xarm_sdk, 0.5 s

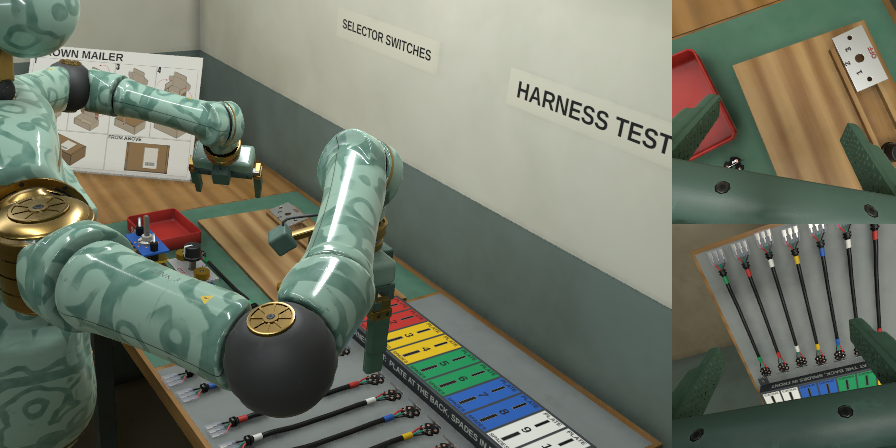R 380 -322 234, 0 0 -100, 0 100 0, 110. L 533 400 123, 30 49 -82, 83 -55 -2, 108. Base. Camera -77 -1044 764, 47 78 -41, 87 -49 6
right.set_servo_cartesian([380.5, -321.9, 233.5, 179.8, 0.0, 179.7])
right.set_gripper_position(850)
left.set_servo_cartesian([533.1, 399.7, 122.8, -178.5, -34.9, 55.7])
left.set_gripper_position(831)
base.move(0.0, 0.0, 0.0)

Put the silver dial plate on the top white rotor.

right.set_servo_cartesian([380.3, -321.9, 233.5, 179.8, 0.0, 179.7])
left.set_servo_cartesian([623.6, 434.5, 83.0, -179.8, -43.0, 14.1])
base.move(-0.1, -0.1, 0.0)
